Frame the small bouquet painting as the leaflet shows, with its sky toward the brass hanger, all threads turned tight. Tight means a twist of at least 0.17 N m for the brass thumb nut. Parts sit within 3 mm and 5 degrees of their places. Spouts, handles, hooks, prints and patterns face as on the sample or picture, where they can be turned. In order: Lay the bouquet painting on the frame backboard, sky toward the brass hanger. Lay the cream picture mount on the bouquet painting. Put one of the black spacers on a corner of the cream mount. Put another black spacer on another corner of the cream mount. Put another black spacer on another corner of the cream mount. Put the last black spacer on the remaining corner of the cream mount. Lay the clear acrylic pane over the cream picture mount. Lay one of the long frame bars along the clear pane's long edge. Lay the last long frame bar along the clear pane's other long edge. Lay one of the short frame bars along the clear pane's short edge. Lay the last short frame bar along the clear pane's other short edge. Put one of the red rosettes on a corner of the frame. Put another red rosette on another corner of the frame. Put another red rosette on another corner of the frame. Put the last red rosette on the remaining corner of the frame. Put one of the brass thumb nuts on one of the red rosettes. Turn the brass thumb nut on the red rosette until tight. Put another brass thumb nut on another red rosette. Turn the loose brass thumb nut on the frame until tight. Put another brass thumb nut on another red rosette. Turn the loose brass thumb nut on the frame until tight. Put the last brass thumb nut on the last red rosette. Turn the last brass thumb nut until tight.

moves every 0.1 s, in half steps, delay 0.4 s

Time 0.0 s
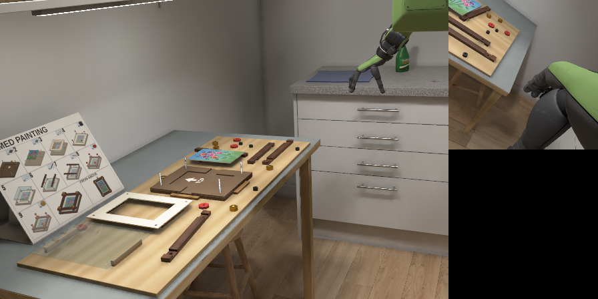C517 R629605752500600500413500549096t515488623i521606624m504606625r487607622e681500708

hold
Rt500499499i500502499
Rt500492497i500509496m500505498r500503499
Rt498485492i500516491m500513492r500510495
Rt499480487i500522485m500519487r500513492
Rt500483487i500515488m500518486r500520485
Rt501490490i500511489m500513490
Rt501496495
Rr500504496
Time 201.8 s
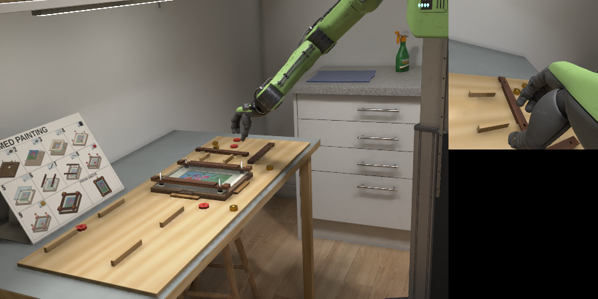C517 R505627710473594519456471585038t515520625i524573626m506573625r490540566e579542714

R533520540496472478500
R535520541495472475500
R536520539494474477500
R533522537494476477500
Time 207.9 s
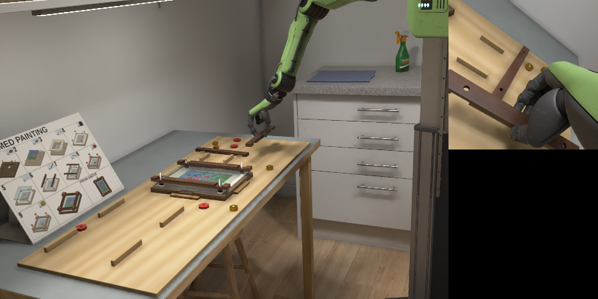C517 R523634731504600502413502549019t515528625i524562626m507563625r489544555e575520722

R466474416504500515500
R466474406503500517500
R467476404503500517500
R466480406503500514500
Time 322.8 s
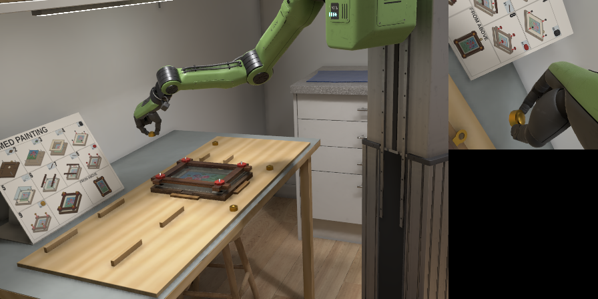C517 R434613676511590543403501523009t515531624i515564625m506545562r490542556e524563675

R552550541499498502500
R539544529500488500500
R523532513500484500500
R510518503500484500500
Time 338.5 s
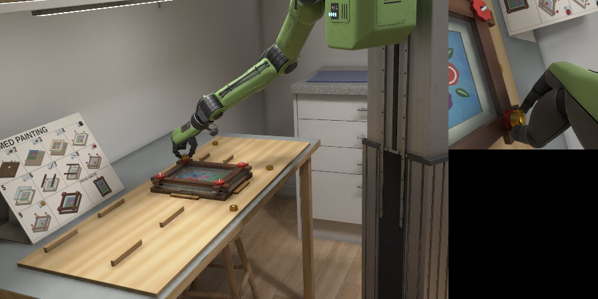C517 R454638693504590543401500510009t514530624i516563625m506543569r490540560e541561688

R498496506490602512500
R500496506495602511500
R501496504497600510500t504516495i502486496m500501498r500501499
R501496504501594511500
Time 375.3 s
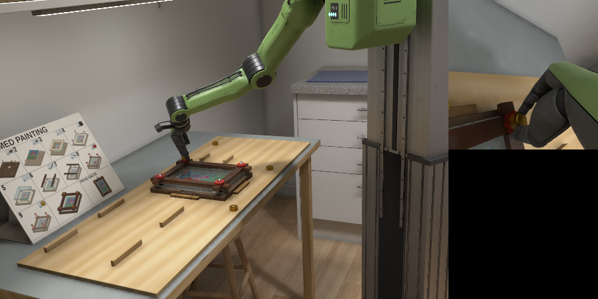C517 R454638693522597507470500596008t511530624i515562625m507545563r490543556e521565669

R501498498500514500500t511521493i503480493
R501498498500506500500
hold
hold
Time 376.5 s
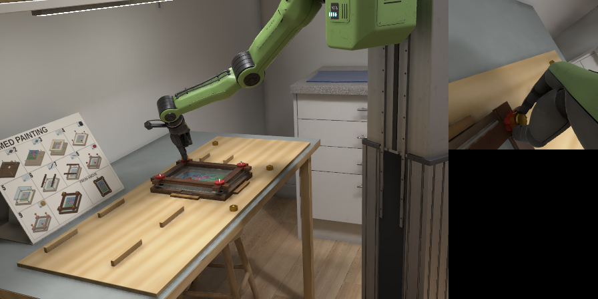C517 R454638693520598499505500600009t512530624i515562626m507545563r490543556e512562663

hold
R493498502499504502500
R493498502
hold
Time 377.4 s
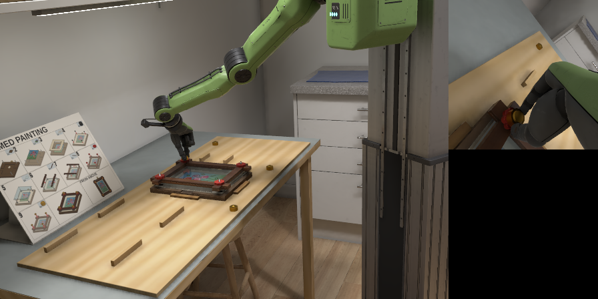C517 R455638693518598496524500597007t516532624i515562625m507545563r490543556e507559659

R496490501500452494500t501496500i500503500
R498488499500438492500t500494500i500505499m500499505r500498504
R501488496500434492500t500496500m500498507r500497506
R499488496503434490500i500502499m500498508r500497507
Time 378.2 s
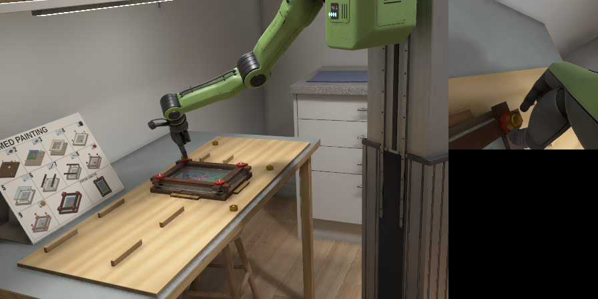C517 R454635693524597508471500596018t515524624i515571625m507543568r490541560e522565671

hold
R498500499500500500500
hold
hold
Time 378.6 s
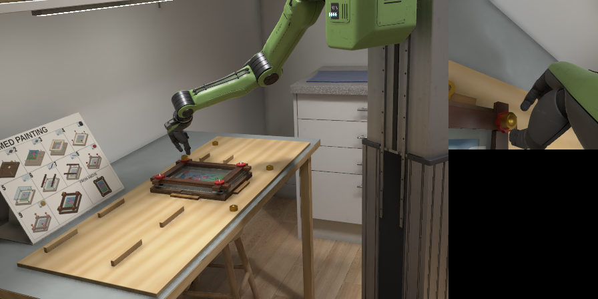C517 R454633693525595520439500579018t515524624i515570625m507543573r490540566e528565676

hold
Rt500496501i500505502m499501504
Rt500485502i502514502m498506523
Rt500473501i505526501m498528544
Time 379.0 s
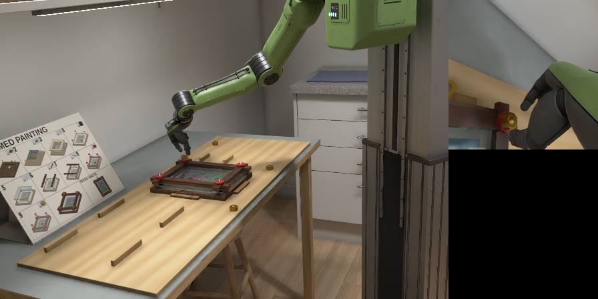C517 R454634693524595520438499579018t515524624i515570625m507543574r490540566e528565676

Rt500471499i505528498m501551545
Rt500477497i505519498m502552529
Ri504510498m500537509
Rm500519500
hold
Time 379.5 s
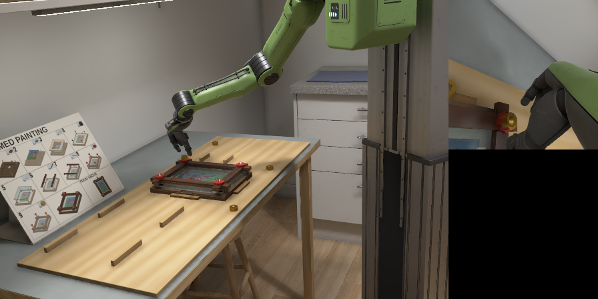C517 R454634693524595520439499579053t515505626i519591627m506555608r490540566e528565676

Rt500503501i500496501m500496499
Rt500512501i500487501m500488500
Rt500513501i500486501m500488500
Rt500513500i500489499m500488500
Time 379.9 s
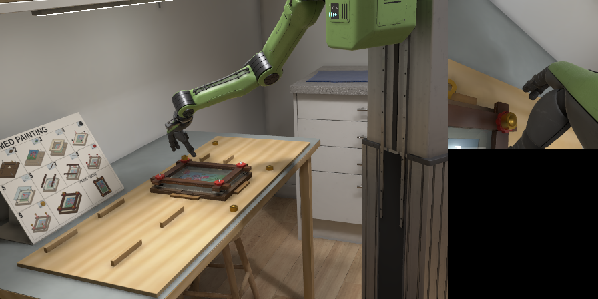C517 R454634693524595520439499579096t515488623i523605624m506603626r490540566e528565676

Rt500511500i500490500m500488500
Rt500513500i500489500m500488500
Rt500514500i500487500m500488500
Rt500512500i500489500m500488500
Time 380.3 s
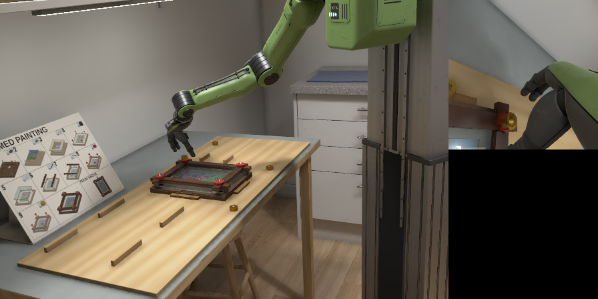C517 R454634693524595520439499579078t515500624i523592626m506593625r490540566e528565676

Rt500510500i500489500m500489500
Rt500508500i500495500m500495500
Rt500502500i500495500m500497500
Rt500503500
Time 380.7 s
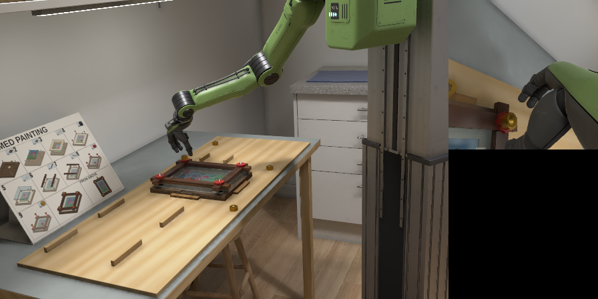C517 R454634693524595520439499579049t515514624i523578625m506578625r490540566e528565676

Rt500502499m500498499
Rt501511498i500494499m500494499r500500498
Rt500501500i501500500m500499500r501500500
Ri500501500m500501501
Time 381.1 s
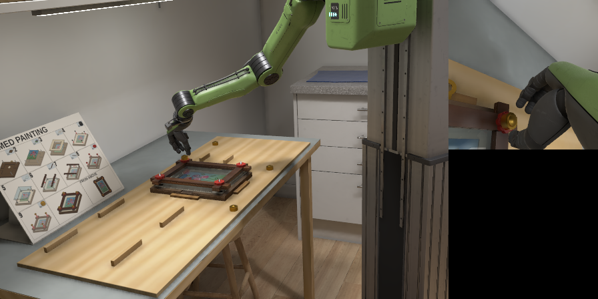C517 R454634693524595520439499579033t515522624i523570626m506570625r490540566e528565676

Rr500500501
hold
R500502500
R500504500
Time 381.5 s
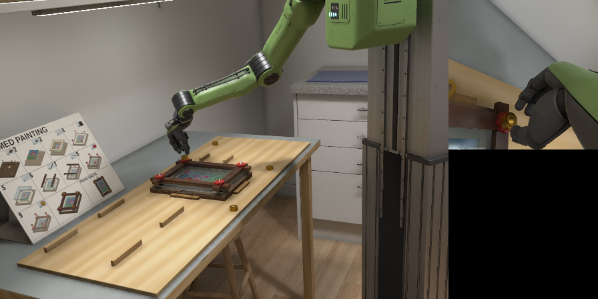C517 R454634693524595520439499579027t515526624i524568625m506568625r491540566e528565676

R501504498
R501506498499500502500
R500508500
R502512501497500501500
R500512500497500503500
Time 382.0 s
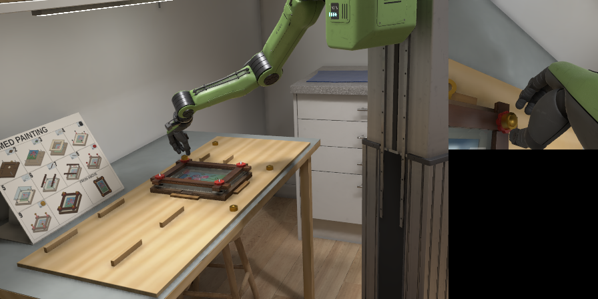C517 R454634693524595519439500579030t515524624i523569625m506569626r490540566e528565676

R500512500
R502510501497500501500
R501506498
hold
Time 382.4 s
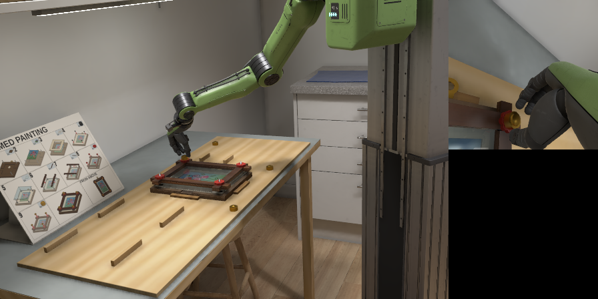C517 R454636693523596518438500579030t515524624i523569625m506569626r490540566e528565675

R500500500
hold
Rt500505500i500496500m500495500
R500500500i500495500
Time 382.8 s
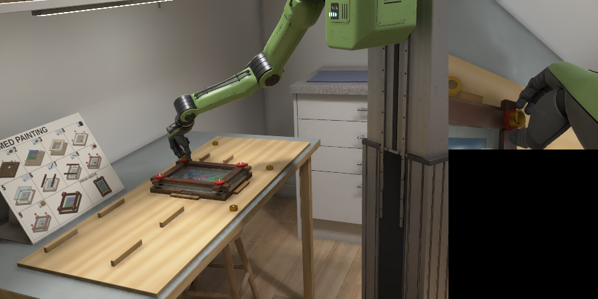C517 R454638693522596517439500579030t515524624i523569625m506569626r490540566e528566675

R500502500t500505500i500495500m500494500
Rt500505500i500495500m500494500
Rt500499500i500495500m500494500
Rt500501500i500499500m500499500
Rt501510497i499495498m500496497r500500499
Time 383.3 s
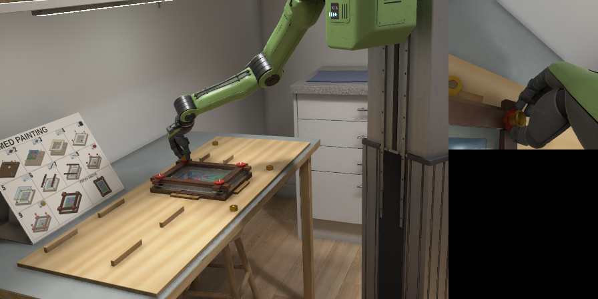C517 R454638693522596517439500579021t515528624i523565625m506564626r490540566e528566675

Rt502520494i499492497m500492496r500500497
Rt503525491i498488496m500489495
Rr500500497
Ri498487496m499488495r500500497
R500500500500502500500
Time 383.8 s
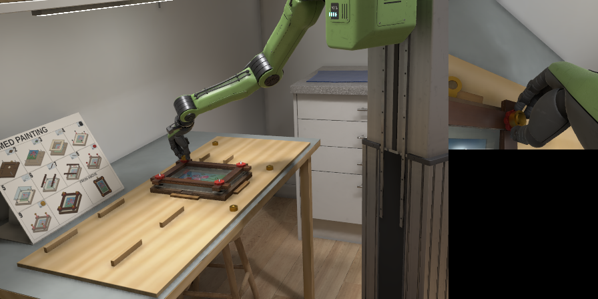C517 R454638693522596517439500579018t515530624i523563625m506562625r490540565e528566675

R500500500499512502500r500500497
R500500500497522503500
R500500500497526501500t504524492m500489495r500501497
R502500501497526501500
R502500501499526502500
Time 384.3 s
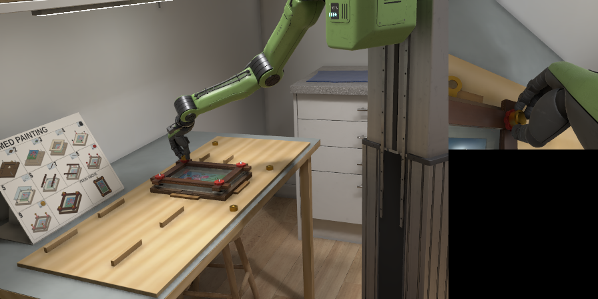C517 R454638693522596517440500580016t514531624i524563625m506561625r490540561e528566675

R502500501499528502500t507524492r500501498
R502500501499528502500
R502500501499528502500t508524491r500501499
R502500501499526502500
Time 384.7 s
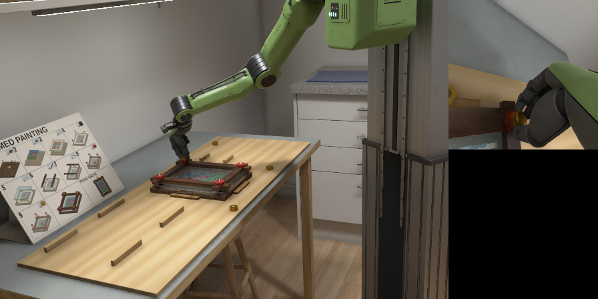C517 R454638693522597511455500589017t512530624i524562625m506562625r490541558e524565672

R502500501499524502500
R502500501500516500500
Rt509523492r500501499
hold
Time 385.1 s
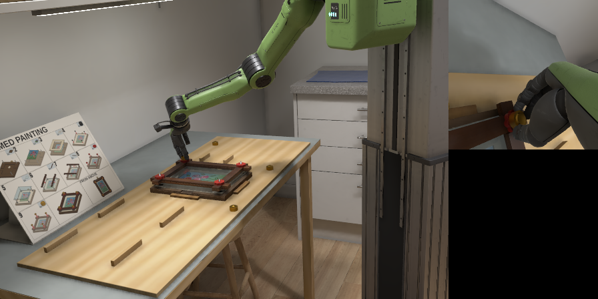C517 R454638693521598506474500597016t512531624i524562625m506561625r490542556e520565668

hold
R502502501500512500500
R502502501500524500500
R502502501500528500500
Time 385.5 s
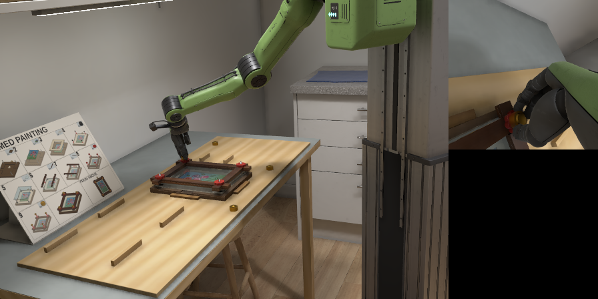C517 R454638693521598504482500598015t513531624i524562625m506561625r490543556e518564667

R502502501499528502500t509524491
R504502501499528502500
R504502499499526502500
R504502499499526502500t511524491m499487494
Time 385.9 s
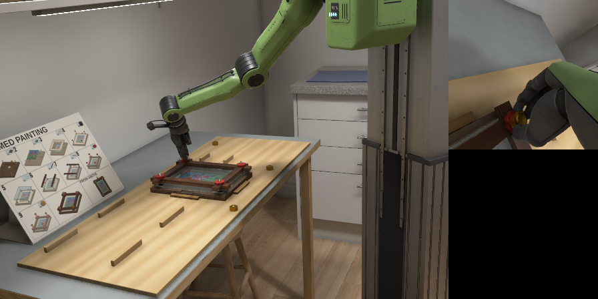C517 R454638693521598501495500600015t513531624i524561625m506562625r490543555e514563665

R504502499499528502500
R504500499501528503500
R504500499501526503500
R504500499501516503500
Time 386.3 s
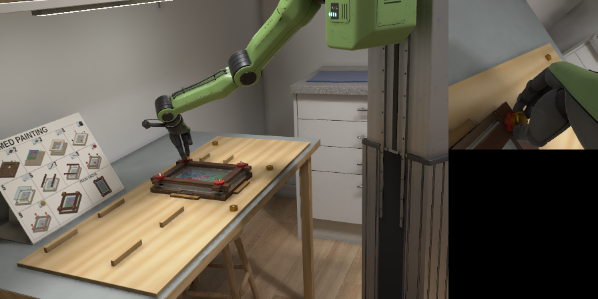C517 R453638693518598497514500599015t513531624i524560625m506562625r490543555e509560661

hold
R503500499500502500500
hold
hold
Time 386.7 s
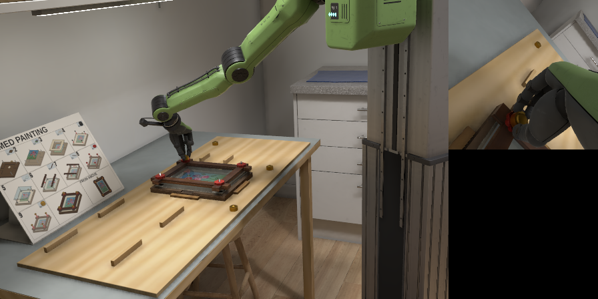C517 R454638693515599495530500595015t513531624i524561625m505562625r490543555e505557659

Rt511524491i497489496
hold
hold
R501500498498498499500t508517494i498492497m500491496
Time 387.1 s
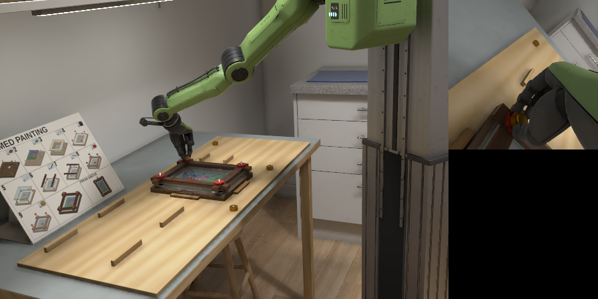C517 R454638693515599495531500595015t514531624i524561625m505562625r490543555e505557659

R501500498499494497500t502505499i499498499m500497499
R499502497499484497500t499499500i500501500m500501500
R498502499499472496500t499498500i500502500m500502500
R498500499497456495500t500496500i500503500m500503500
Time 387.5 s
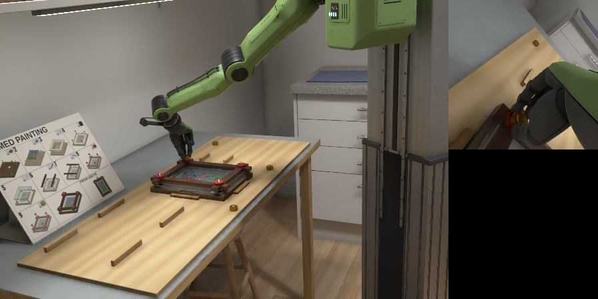C517 R454638693516599495530500595015t514531624i524561625m505562625r490543555e505557659

R499500497500440494500t500496500i500504500m500504500r500500501
R499500497500434494500t501494500i500507500m501507499r500498505
R499500497500432494500i499505500m501505499r500497506
R497500495502432494500m501503500r500498508
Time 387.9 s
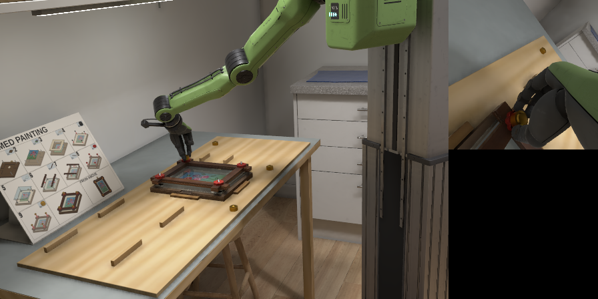C517 R454638693520598498510500600020t514529624i525564625m505565626r490543555e511561662

R500502494502436494500
R499502496501460496500r500500504
Rr500500502
hold
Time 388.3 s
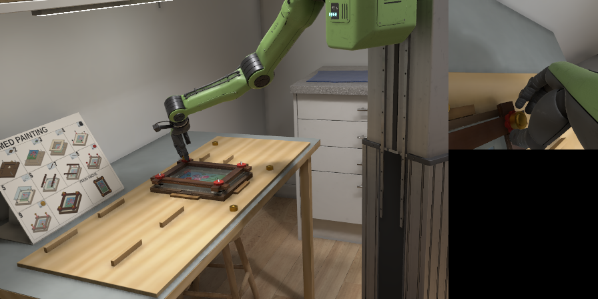C517 R454638693523597510460500592032t514523624i524570625m506571625r490540561e523565671

R500500500500500500500r500500501
hold
hold
Rt501504500i500497500m500495500
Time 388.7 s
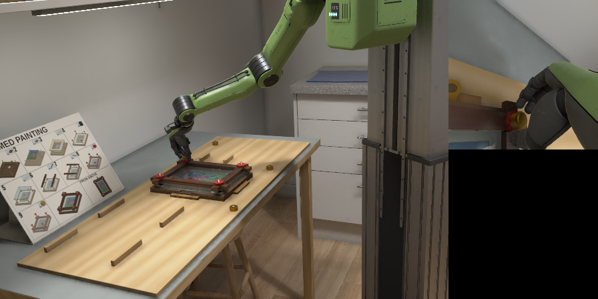C517 R454638693522596515444500583032t514523624i524570625m506571625r490540565e527566674

Ri500496500
Rt500504500i500496500m500495500
Rt500504500i500496500m500495500
Ri500496500m500495500
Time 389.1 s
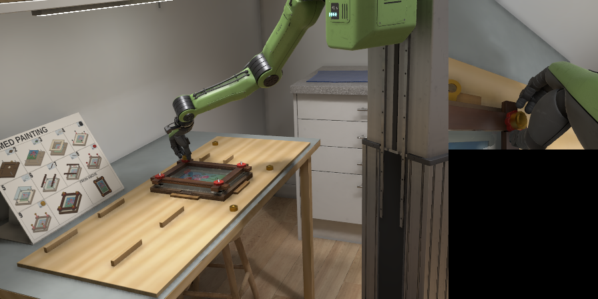C517 R454638693522596515444500583031t515524624i524570625m506570625r490540566e527566674

Rt500503500i500496500m500494500
Rt500499500i500496500m500500499
Rt500501500i501500500m500498499
Rt501509498i499497499m500494498r500500499
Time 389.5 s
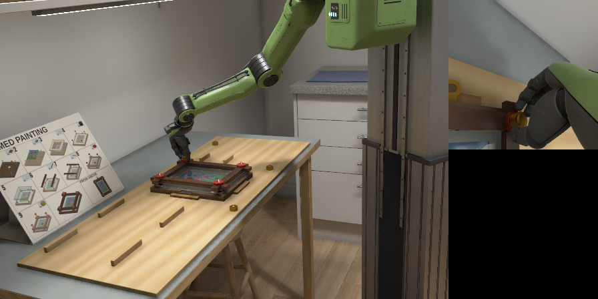C517 R454638693522596515444500583021t515528624i524564625m506564626r490540566e527566674

R501500498t502518494i499493497m499490496r500500497
Rt501514496i499494498m500492497
Rt501514496i499494498m500491496r500500497
Rt501515496i499493498r500500497
hold
Rr500500497
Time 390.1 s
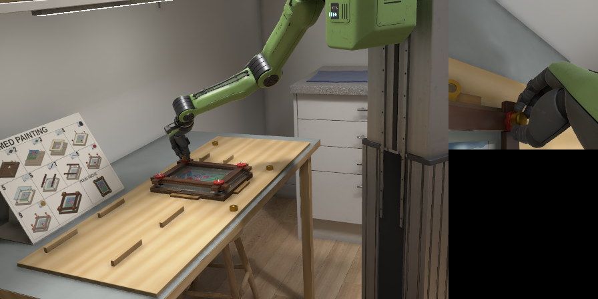C517 R454638693522596515444500583017t515530624i524562625m506562626r490540563e527566674

Rr500501497
hold
Rr500501497
hold
R498500499500502500500
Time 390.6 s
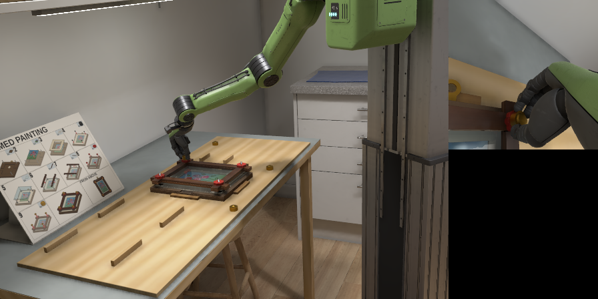C517 R454638693522596515444500583017t515530624i524562625m507562626r490540560e527566674

R498500499499512502500r500501499
R500500500499522504500
R500500500499524502500t502518494i498492498m499490496r500501499
R500500500499526502500t503517495i498493498
R502500501499526502500t505519494i498492498
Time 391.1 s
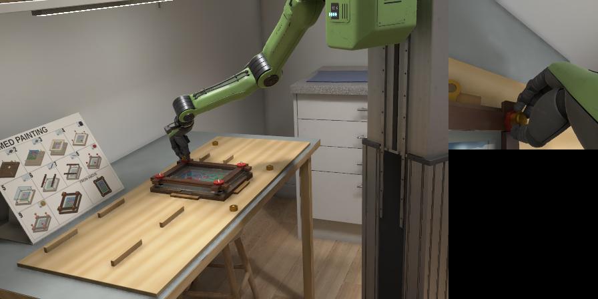C517 R454638693522596514446500584017t515530624i524562625m507562625r490542557e526566673

R502500501499526502500t506521493i498490497m499488495
R502500501499526502500t507522492i498490496
R500500500499528502500
R500500500499528502500
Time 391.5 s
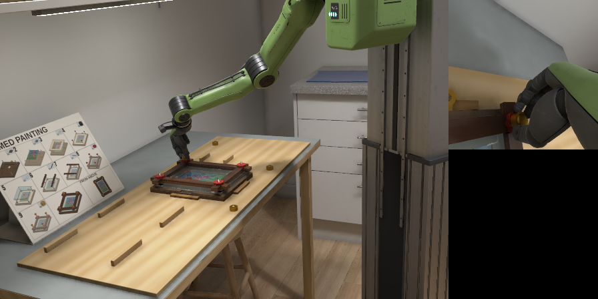C517 R454638693522597509462500592017t512530624i524562625m506562626r490543556e523565670

R501500498500524500500
R501500498500516500500t510523492
hold
R501500498
